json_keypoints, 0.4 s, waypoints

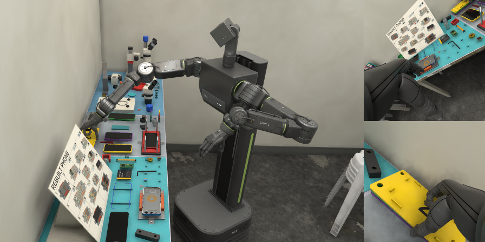R 718 -276 33, 9 15 -99, 93 -38 3, 54, tips 9 -4 104, 17 29 61, 3 97 105, -11 94 100, -16 28 52. L 386 323 206, 0 0 -100, -97 26 0, 81, tips 13 10 103, 18 -89 104, 3 -90 105, -11 -90 102, -24 -88 86. Base. Camera 1209 1214 1016, -52 -71 -48, -83 56 7
{"right": {"points": [707.9, -293.9, 151.5, 684.1, -262.3, 32.3, 752.8, -290.2, 34.2], "thumb": [8.6, -3.7, 103.7], "index": [17.0, 29.4, 60.5], "middle": [3.0, 96.9, 105.2], "ring": [-11.4, 94.2, 99.8], "little": [-15.8, 28.5, 52.5]}, "left": {"points": [386.1, 322.5, 326.2, 337.4, 335.4, 206.2, 434.7, 309.7, 206.1], "thumb": [12.6, 10.3, 103.3], "index": [17.7, -89.1, 104.2], "middle": [3.3, -89.6, 105.2], "ring": [-10.5, -90.1, 102.1], "little": [-23.6, -87.9, 85.7]}, "base": [0.0, 0.0, 0.000]}

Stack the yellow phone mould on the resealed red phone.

{"right": {"points": [688.4, -283.9, 232.1, 671.4, -255.0, 113.2, 726.2, -277.2, 114.6], "thumb": [5.9, 3.4, 103.9], "index": [17.0, 29.4, 60.4], "middle": [2.6, 90.1, 107.0], "ring": [-10.7, 86.8, 101.8]}, "left": {"points": [386.2, 322.4, 326.2, 337.4, 335.2, 206.2, 434.7, 309.6, 206.1]}, "base": [0.0, -0.1, 0.000]}
